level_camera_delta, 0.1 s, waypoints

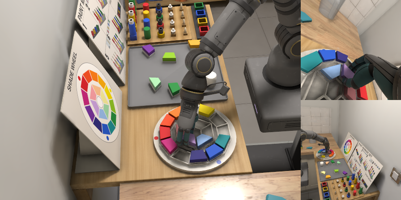R 39 819 595, 0 100 0, -46 0 -89, 24, tips 13 22 104, 17 58 105, 3 58 105. Base. Camera 865, -6 74 67, 100 8 0

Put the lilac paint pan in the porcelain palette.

R500510500500500500485t502522493i500486496m500492498 B501500500
